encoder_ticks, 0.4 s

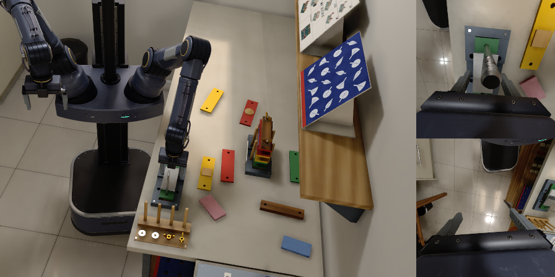R joints -9 6 6 96 -20 84 18, 391 -213 382, 0 0 -100, 0 100 0, 110. L joints 5 42 0 102 -33 39 6, 471 235 82, 0 0 -100, 26 97 0, 68. Torso joints 568. Base. Camera 1623 23 1535, -66 19 -72, 15 98 13
1942,2116,2117,3138,1820,3006,2258,110,2107,2526,2049,3206,1673,2492,2117,68,568,0,0,2048

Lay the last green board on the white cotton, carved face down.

1942,2116,2117,3138,1820,3005,2258,110,2190,2512,2043,3138,1661,2518,2016,30,569,0,0,2048
